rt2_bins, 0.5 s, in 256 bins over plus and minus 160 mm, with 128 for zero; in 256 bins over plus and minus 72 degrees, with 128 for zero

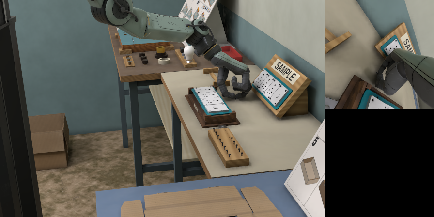R 587 301 2, 5 -36 -93, 99 13 0, 0, tips 22 47 129, 25 65 131, 8 52 83, -14 50 73. Base. Camera 528 -1388 619, -10 93 -36, 99 9 -4

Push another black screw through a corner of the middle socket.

0 128 128 128 128 128 128 255 128 127 129 128 129 129 128 128 128 128 128 128 128 128 128
